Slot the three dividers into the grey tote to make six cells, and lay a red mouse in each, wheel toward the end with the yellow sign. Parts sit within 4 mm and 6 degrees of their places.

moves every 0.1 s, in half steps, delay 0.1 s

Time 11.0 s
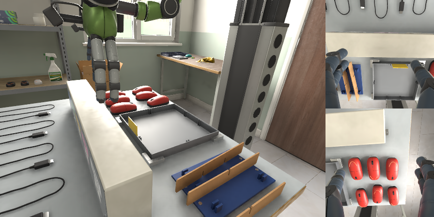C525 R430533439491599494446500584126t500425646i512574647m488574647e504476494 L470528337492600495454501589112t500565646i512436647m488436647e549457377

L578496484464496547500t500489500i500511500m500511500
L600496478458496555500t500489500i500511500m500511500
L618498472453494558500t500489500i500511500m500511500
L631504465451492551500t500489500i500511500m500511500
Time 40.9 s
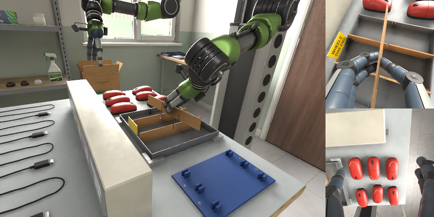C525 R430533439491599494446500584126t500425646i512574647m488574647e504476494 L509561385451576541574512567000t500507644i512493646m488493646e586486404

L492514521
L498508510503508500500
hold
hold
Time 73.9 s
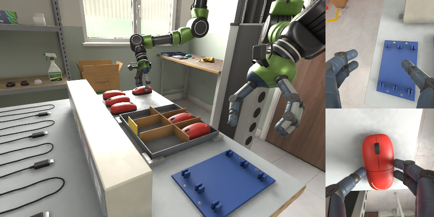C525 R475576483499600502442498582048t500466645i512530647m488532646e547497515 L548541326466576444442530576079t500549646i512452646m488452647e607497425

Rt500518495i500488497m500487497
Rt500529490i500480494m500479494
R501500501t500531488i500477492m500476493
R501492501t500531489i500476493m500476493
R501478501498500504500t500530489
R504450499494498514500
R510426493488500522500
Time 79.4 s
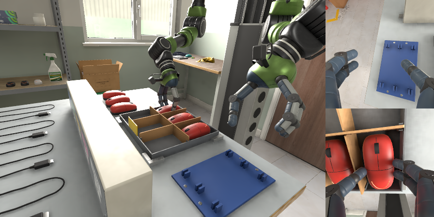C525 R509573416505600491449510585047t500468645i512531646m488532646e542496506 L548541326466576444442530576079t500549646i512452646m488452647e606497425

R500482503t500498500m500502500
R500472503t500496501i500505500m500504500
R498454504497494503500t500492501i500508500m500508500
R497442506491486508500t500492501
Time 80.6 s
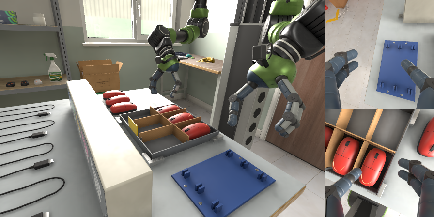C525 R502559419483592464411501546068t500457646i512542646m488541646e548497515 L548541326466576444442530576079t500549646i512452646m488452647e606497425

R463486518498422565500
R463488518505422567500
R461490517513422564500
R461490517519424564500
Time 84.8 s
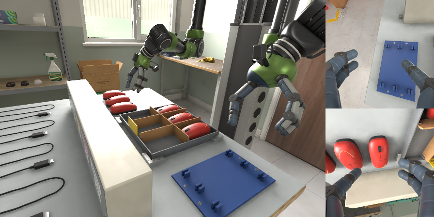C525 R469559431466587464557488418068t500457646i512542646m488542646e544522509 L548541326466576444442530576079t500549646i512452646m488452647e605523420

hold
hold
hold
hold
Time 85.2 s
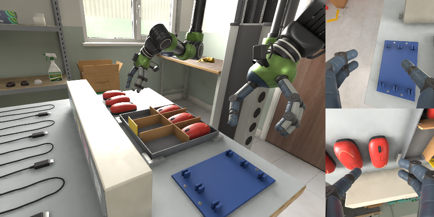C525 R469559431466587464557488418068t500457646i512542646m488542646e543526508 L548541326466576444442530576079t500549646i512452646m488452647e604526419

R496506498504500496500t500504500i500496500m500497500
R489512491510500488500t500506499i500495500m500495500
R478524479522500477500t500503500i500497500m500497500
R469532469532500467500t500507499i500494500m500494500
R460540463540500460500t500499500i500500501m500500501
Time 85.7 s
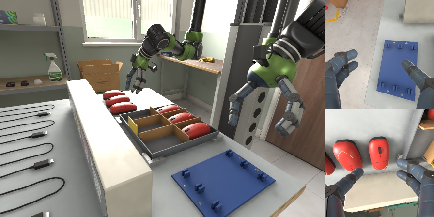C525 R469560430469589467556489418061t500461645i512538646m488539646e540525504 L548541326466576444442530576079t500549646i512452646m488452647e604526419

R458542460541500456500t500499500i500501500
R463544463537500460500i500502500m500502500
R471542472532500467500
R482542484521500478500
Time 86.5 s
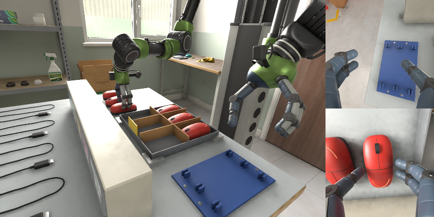C525 R460574422501600498554498416055t500464645i512535647m488536647e520514478 L548541326466576444442530576079t500549646i512452646m488452647e604526419

Rt500505500i500495500m500495500
R501502501t500505500i500495500m500499500
R501502501t500501500i500499500
Rt500512497i500491498m500490498
Rt500524492i500482495m500481495 L500498503
R501500501t500531488i500475492m500475493
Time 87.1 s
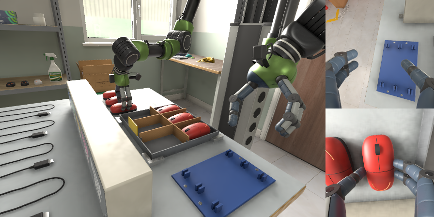C525 R460576422501600498554498416046t500469645i512531647m488532646e520514477 L548541326466576444442530576079t500549646i512452646m488452647e604526419

R501490501499500501500
R501478501496500504500t500530489m500475493
R503454503487500512500i500475492
R506432503477502522500
R513420496462510530500
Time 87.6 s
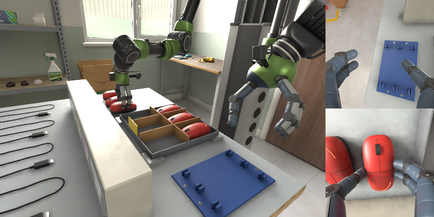C525 R460573422499600496554497416044t500470644i512530646m488532646e521515479 L548541326466576444442530576079t500549646i512452646m488452647e604526419

R522422488449522534500
R532436473438538528500
R542450460431550520500
R547462451429560512500
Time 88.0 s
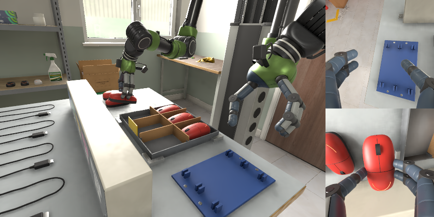C525 R462562419482595474547485413044t500470644i512530646m488532646e529520489 L548541326466576444442530576079t500549646i512452646m488452647e604526419

R550470445428566504500
R552474444429570497500
R552476444432574492500
R552480444435576486500
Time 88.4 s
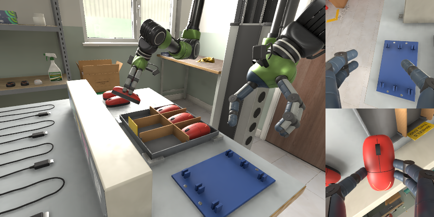C525 R469556410464578450519453414044t500470644i512530646m488532646e536523495 L548541326466576444442530576079t500549646i512452646m488452647e604526419

R552482441438578481500
R550484440441580475500
R549486441444580473500
R549488441449582468500
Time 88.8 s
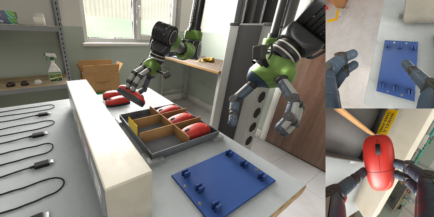C525 R477553400447564444481427434044t500470644i512530646m488531646e539524496 L548541326466576444442530576079t500549646i512452646m488452647e604526419

R549492444453582464500
R549492441458582460500
R547494442461582455500
R546496441465582451500
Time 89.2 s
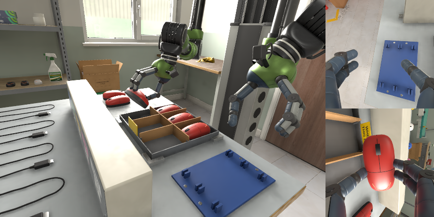C525 R484552391435560454446421472044t500470644i512530646m488531646e539523491 L548541326466576444442530576079t500549646i512452646m488452647e604526419

R545500442469582449500
R545500442474580445500
R543502444477580443500
R540504443482578440500
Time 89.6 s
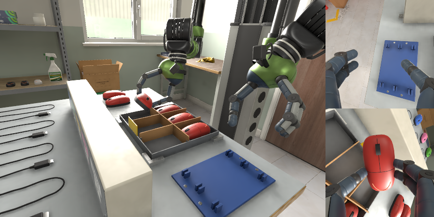C525 R491552382436571472424437514044t500470644i512530646m488531646e537519481 L548541326466576444442530576079t500549646i512452646m488452647e604526419

R540506443485578437500
R540506443491576435500
R539508445492574433500
R536510448497572432500
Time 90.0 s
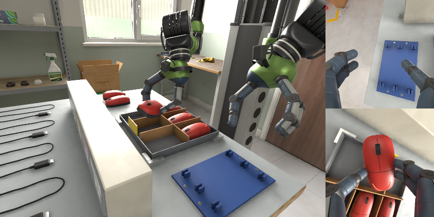C525 R497553373454588490422465552044t500470644i512530646m488531646e534513469 L548541326466576444442530576079t500549646i512452646m488452647e604526419

R533514450498568433500
R527522459501556442500
R522530468502544455500
R513534482501526472500
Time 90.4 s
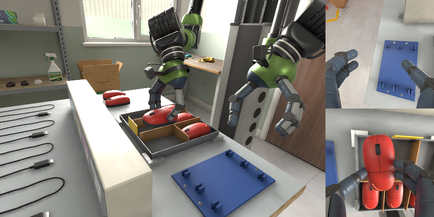C525 R503556364486599500439491579044t500470644i512530646m488532646e529506460 L548541326466576444442530576079t500549646i512452646m488452647e604526419

R509532492499514484500
hold
R501510501499502499500
hold
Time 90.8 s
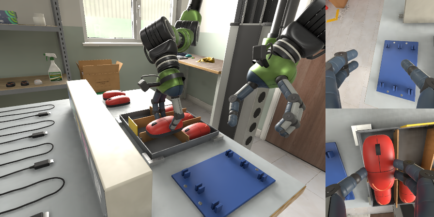C525 R505562362499600502448498585044t500470644i512530646m488532646e527504457 L548541326466576444442530576079t500549646i512452646m488452647e604526419

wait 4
R501498504
hold
hold
hold
R500502503501500501500
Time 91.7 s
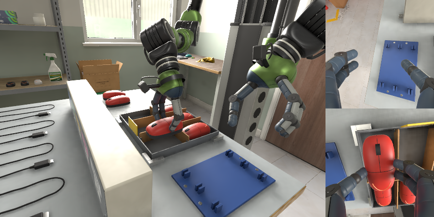C525 R505562362499600502448498586044t500470644i512530646m488532646e527504458 L548541326466576444442530576079t500549646i512452646m488452647e604526419

R501508501506500503500
R501518499508500506500
R502526496512500508500
R502532496514500509500
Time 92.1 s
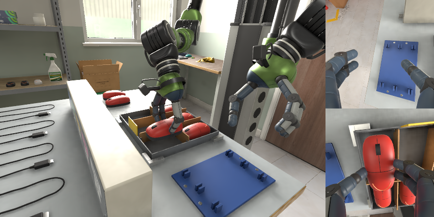C525 R505564362497600505448494585044t500470644i512530646m488532646e527503456 L548541326466576444442530576079t500549646i512452646m488452647e604526419

R503534497514500509500
R501530499
R501528501
R500524503
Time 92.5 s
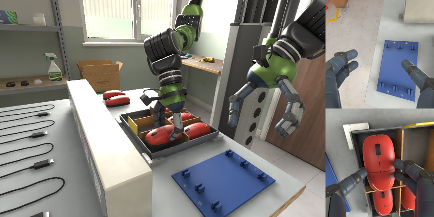C525 R505569361493599512449486585044t500470644i512530646m488532646e527498451 L548541326466576444442530576079t500549646i512452646m488452647e604526419

R501522504
R500516503
R501512501
hold
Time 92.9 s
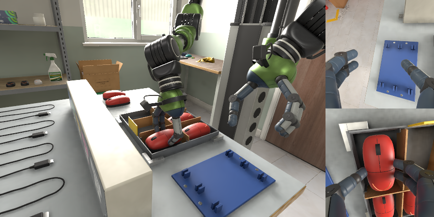C525 R505573361492599512449486585044t500470644i512530646m488532646e527497450 L548541326466576444442530576079t500549646i512452646m488452647e604526419

hold
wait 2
R500496503t500515496i500487497m500487497
R500494503t500500501i500499500m500499500
Rt500499500i500501500m500501500
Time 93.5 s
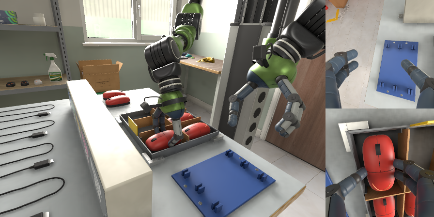C525 R505574361492599512449486585045t500469644i512531646m488532646e527497450 L548541326466576444442530576079t500549646i512452646m488452647e604526419

R500492503t500498500i500503500m500503500
R500490503t500498499
R501488504i500503500
R501482504t500498500i500502500
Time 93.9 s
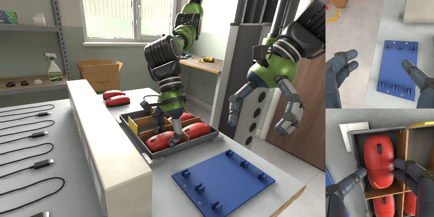C525 R505573361492599512449486585050t500467644i512533647m488534646e527497450 L548541326466576444442530576079t500549646i512452646m488452647e604526419

R500470506t500495501i500504500m500503500
R495452510491500503500t500491501i500508500m500507500
R489440521483498505500i500507500
R477444543463498510500
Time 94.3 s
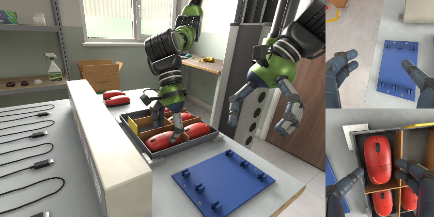C525 R505568361492599510449487585061t500460645i512539647m488538646e527499452 L548541326466576444442530576079t500549646i512452646m488452647e604526419

R467452564446496515500
R454464589430496522500
R442470608418494527500
R432472624418496530500
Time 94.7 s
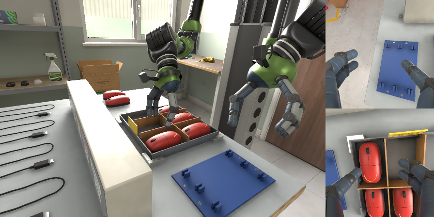C525 R499561370484597481447508585067t500457645i512542647m488541646e531514471 L548541326466576444442530576079t500549646i512452646m488452647e604526419

R423474632425498531500
R420476634442500529500
R417480634461502528500
R416486633481504523500
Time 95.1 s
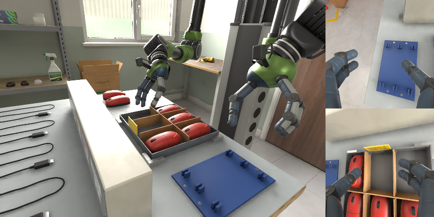C525 R488557389471580447443530576067t500457645i512542647m488541646e539525501 L548541326466576444442530576079t500549646i512452646m488452647e604526419

R415490631498506521500
R415494631511508517500
R415498629521510516500
R416504630525512515500
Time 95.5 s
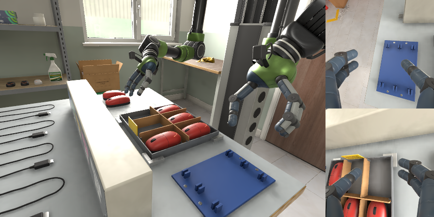C525 R474555409461575446441526577067t500457645i512542647m488541646e546526513 L548541326466576444442530576079t500549646i512452646m488452647e604526419

R415508629528512515500
R418512629522510515500
R421514623515508516500
R433514607508506514500
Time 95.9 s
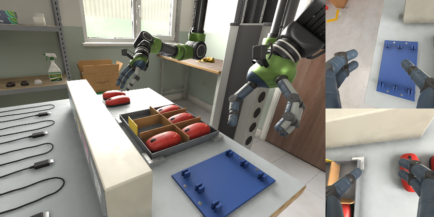C525 R461557429453577457444511582067t500457645i512542647m488541646e548526515 L548541326466576444442530576079t500549646i512452646m488452647e604526419

R449510583502504511500
R468506554500502508500
R483504529
hold
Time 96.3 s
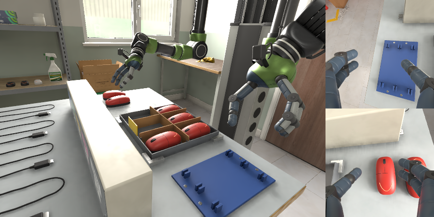C525 R452558441447575459445507583067t500457645i512542647m488541646e550526516 L548541326466576444442530576079t500549646i512452646m488452647e604526419

hold
hold
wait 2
R501502501506500495500t500501500
R500508500513500485500t500507500i500495500m500495500
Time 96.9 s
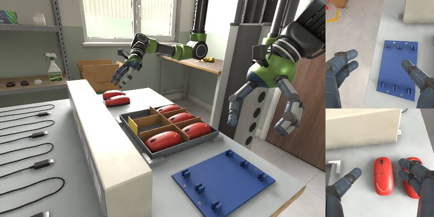C525 R452558442447574459445506583067t500457645i512542647m488541646e550526516 L548541326466576444442530576079t500549646i512452646m488452647e604526419

R497518497525500471500t500504500i500497500m500497500
R494528497534500457500t500507500i500494500m500494500
R494534497543502449500t500499500i500499500m500499500
R494538497547502442500
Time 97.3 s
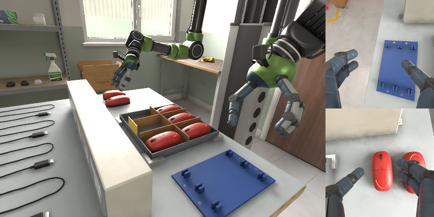C525 R452562442459586470446504584057t500463645i512538647m488537646e543526513 L548541326466576444442530576079t500549646i512452646m488452647e604526419

R494540497546502446500
R497542497540500452500
R499544499530500464500
R500544500519500477500t500504500i500496500m500496500
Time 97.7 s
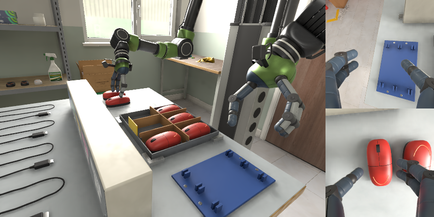C525 R451569441485599492447499585060t500461645i512538647m488537646e527523504 L548541326466576444442530576079t500549646i512452646m488452647e604526419

R501536501t500505500i500495500m500495500
R501528501i500495500
Rt500505500i500495500m500495500
Rt500505500i500495500m500495500
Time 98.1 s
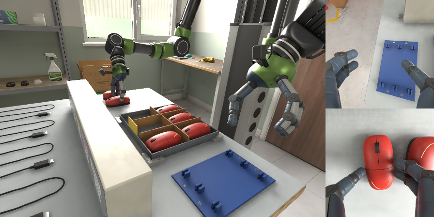C525 R451575442493600498447498585051t500465645i512533647m488533646e521521500 L548541326466576444442530576079t500549646i512452646m488452647e604526419

Rt500501500i500495500
Rt500499500i500495500m500501500
Rt500506499i500496499m500496499
Rt500519495i500488497m500487497
Rt500530490i500480494m500478494
R501490501499500501500t500531488i500477492m500476493
R501476501497500503500t500530489i500476493m500475493
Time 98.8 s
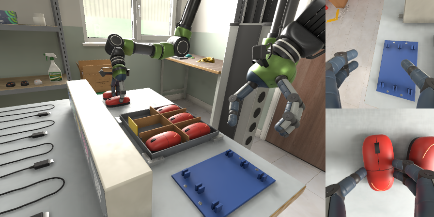C525 R451576441493600498447498585044t500469645i512529646m488531646e521521500 L548541326466576444442530576079t500549646i512452646m488452647e604526419

R503450500491500511500i500475492
R509426495482500519500
R523414478472500532500
R541414456463500537500
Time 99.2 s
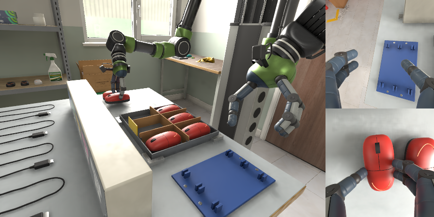C525 R451570441488599495447499585043t500470644i512529646m488531646e524522501 L548541326466576444442530576079t500549646i512452646m488452647e604526419

R562428429458498537500
R575442408456498532500
R583456393457496524500
R588464386458496517500
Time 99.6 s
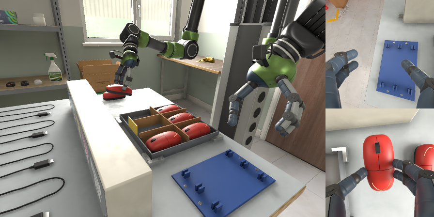C525 R459558431470592475446506584043t500470644i512529646m488531646e536525507 L548541326466576444442530576079t500549646i512452646m488452647e604526419

R588474383466496504500
R589480381479496495500
R586488379496498484500
R585496377514498476500
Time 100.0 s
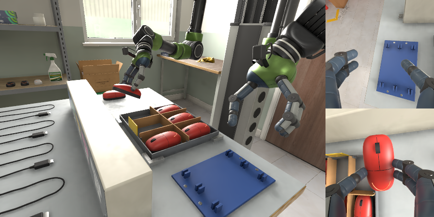C525 R472553413466584458444518581043t500470644i512529646m488531646e542526510 L548541326466576444442530576079t500549646i512452646m488452647e604526419

R579502383529500470500
R575506389542500469500
R566508403549500471500
R558512416552502474500
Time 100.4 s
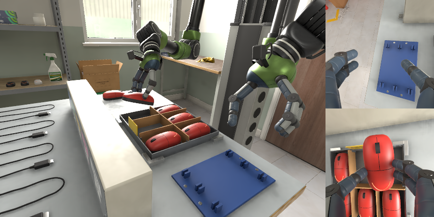C525 R485554394478592468446516583043t500470644i512529646m488531646e535523496 L548541326466576444442530576079t500549646i512452646m488452647e604526419

R546520435545502478500
R534528452536502483500
R521532472523502489500
R512530489
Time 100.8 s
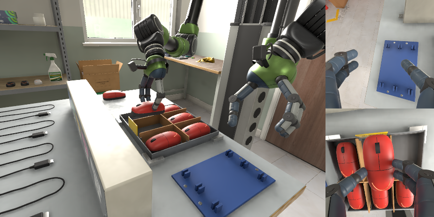C525 R493557383490599493448501585043t500470644i512529646m488531646e528516478 L548541326466576444442530576079t500549646i512452646m488452647e604526419

R506520497
hold
hold
hold
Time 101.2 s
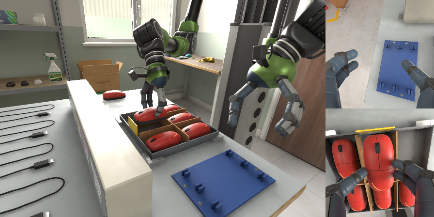C525 R494562381493600499448497586043t500470644i512529646m488531646e527514474 L548541326466576444442530576079t500549646i512452646m488452647e604526419

hold
R499502501500498497500
R497504500504498493500
R496510498508500488500
R493516496512500481500
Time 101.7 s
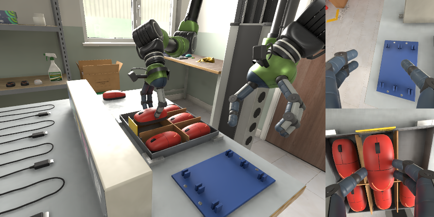C525 R494562381494600499448497585043t500470644i512529646m488531646e527514474 L548541326466576444442530576079t500549646i512452646m488452647e604526419

R490520495512500478500
R490524495512500478500
R493524498509500483500
R497526500
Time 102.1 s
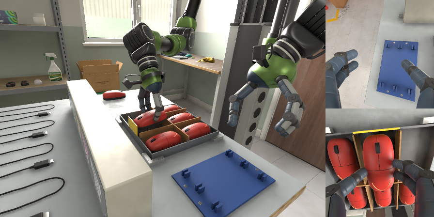C525 R493565380503600505448497585043t500470644i512529646m488531646e522510468 L548541326466576444442530576079t500549646i512452646m488452647e604526419

R500524503503500494500
R500524503
R500520503
R500514503
